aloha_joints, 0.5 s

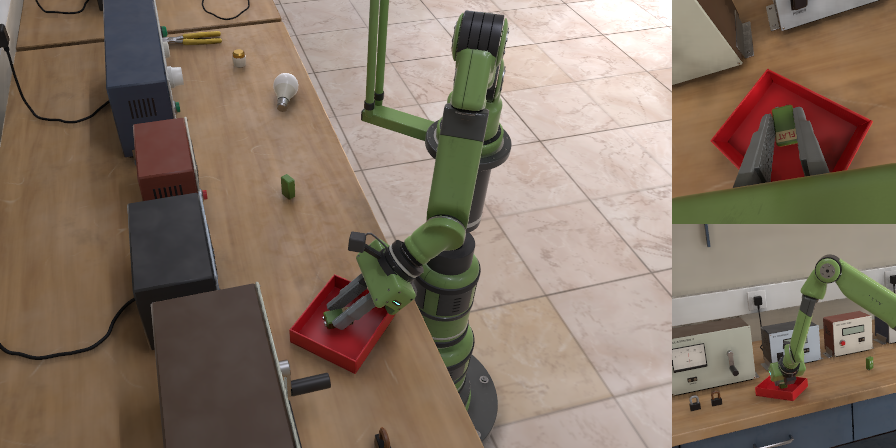R joints -14 48 113 91 -47 166, 487 -31 876, 51 -52 -68, -71 -70 0, 25. Camera 1085 308 1712, -64 -36 -68, -50 87 1
[-0.248, 0.833, 1.974, 1.585, -0.817, 2.896, 0.24]

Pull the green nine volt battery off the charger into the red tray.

[-0.247, 0.870, 1.967, 1.549, -0.824, 2.945, 0.34]
